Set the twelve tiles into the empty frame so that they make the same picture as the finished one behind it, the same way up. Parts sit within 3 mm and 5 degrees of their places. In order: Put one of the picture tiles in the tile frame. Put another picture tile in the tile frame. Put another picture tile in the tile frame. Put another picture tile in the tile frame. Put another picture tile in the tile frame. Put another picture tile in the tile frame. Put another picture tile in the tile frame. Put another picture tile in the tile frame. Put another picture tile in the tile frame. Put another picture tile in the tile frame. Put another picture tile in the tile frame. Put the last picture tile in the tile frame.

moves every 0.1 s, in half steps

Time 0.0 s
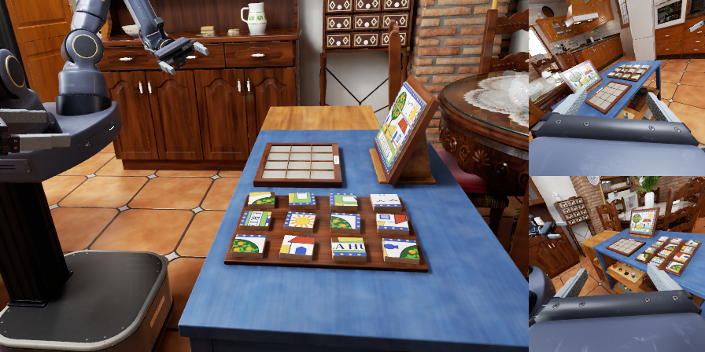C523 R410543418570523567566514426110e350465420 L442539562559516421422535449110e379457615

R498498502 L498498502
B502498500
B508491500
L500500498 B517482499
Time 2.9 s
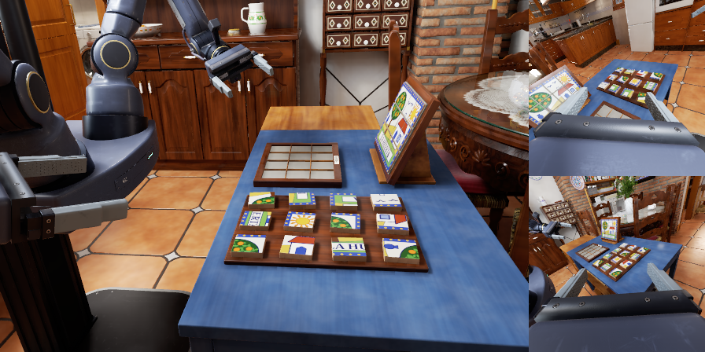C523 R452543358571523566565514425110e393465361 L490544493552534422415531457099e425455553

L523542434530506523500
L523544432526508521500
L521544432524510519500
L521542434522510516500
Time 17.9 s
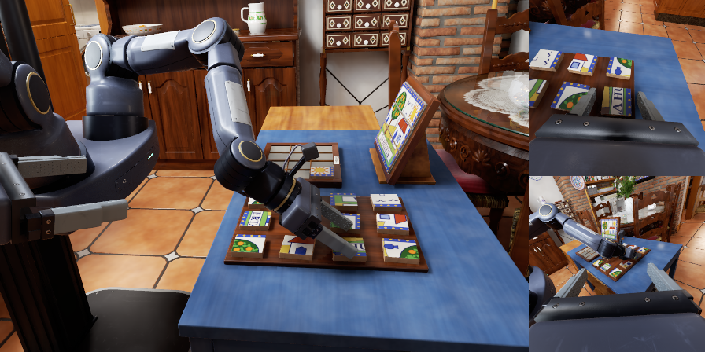C523 R452543358571523566565514425110e392465362 L534595402579561493491500400074e474519473

L498514502
hold
L498500502
L498498502500500500472
hold
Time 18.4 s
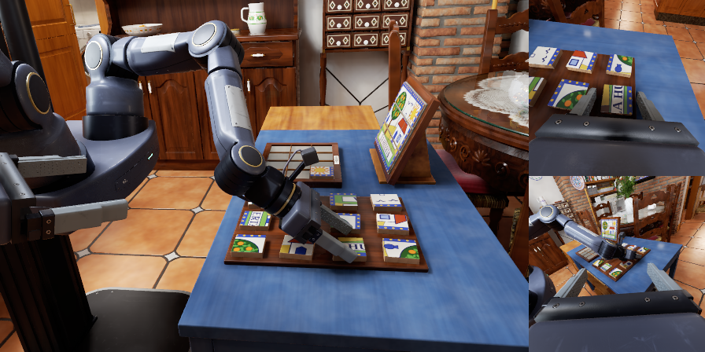C523 R452543358571523566565514425110e392465362 L534596402579561493491500400074e474520472

hold
hold
hold
hold
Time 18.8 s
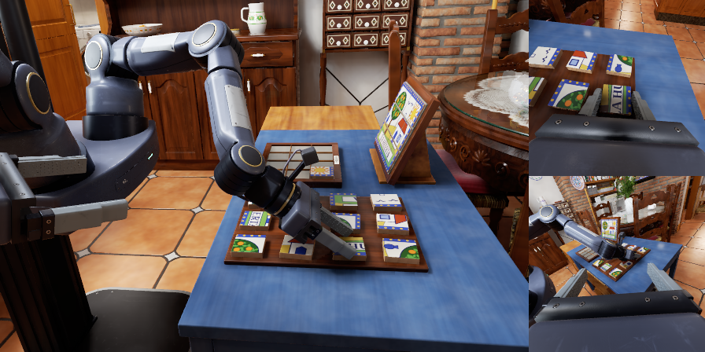C523 R452543358571523566565514425110e392465362 L534596402579561493491500400055e474520472

L498496502500502500500
L498480502500508500500
L500460504500516500500
L496452520500524500500
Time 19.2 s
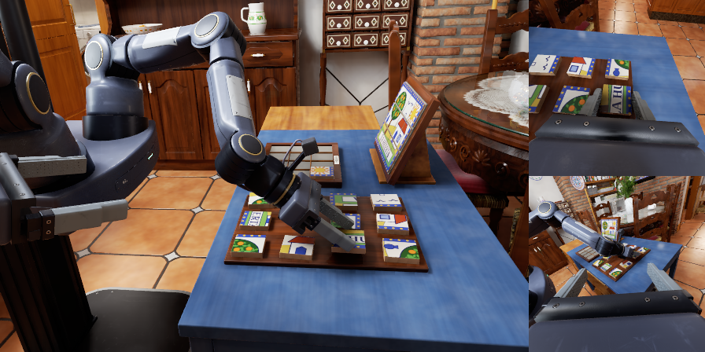C523 R452543358571523566565514425110e392465362 L534591403578561487483500401055e475516475

L490456539498532500500
L484470561498534500500
L478480578500534500500
L474488592502536500500
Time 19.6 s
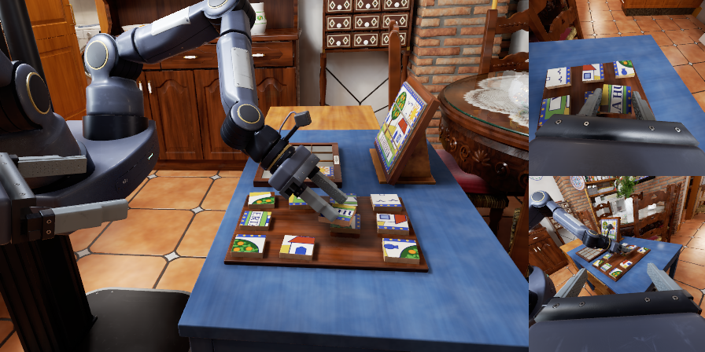C523 R452543358571523566565514425110e392465362 L530585417572560467459500409055e480504495

L474494598500536500500
L474498600500534500500
L471498602500534500500
L471500602500536500500
